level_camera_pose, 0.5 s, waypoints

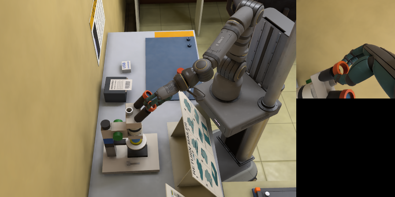R -9 836 672, -58 81 -1, -69 -50 -52, 29, tips 13 18 104, 18 60 106, 3 59 105. Base. Camera 1225, -2 76 64, 100 3 0
R498709418442581499431450448029t500500500i500500500m500500500 B500500500

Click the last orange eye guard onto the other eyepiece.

R497710418439579507430451449015t500516496i499489497m501495499
